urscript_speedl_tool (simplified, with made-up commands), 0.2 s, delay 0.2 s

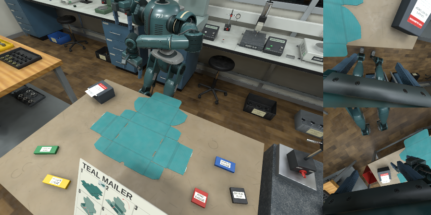R -211 335 956, 0 100 0, 74 0 -67, 110. L -166 547 801, -14 98 16, -81 -20 55, 110. Base. Camera 719, 2 74 68, 100 -3 0

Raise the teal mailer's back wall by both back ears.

right: speedl(in_tool([0.000, 0.000, 0.000, 0.00, 0.00, 0.00]), a=5)
right: rq_move(0)
left: speedl(in_tool([0.018, -0.012, 0.013, 0.20, 0.13, -0.29]), a=5)
left: rq_move(0)
set_base([0.000, 0.000, 0.00])
